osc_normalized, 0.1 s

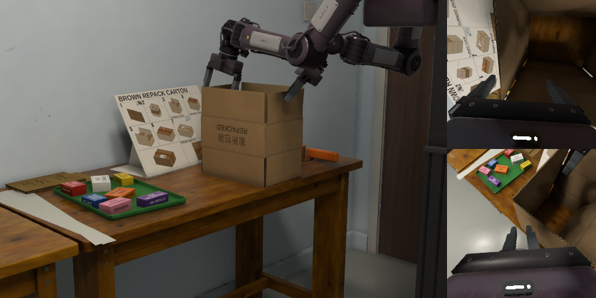R 352 120 282, 49 36 -79, 58 -81 -1, 20. L 626 92 276, 25 10 -96, -96 17 -23, 110. Base. Camera -505 1778 520, 54 -82 -21, -84 -55 0

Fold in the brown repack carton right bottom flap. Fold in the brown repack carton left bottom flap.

[-0.001, 0.003, -0.002, 0.000, 0.000, 0.000, 0.64, 0.001, -0.004, -0.006, 0.000, 0.000, 0.000, -1.00, 0.000, 0.000, 0.000]
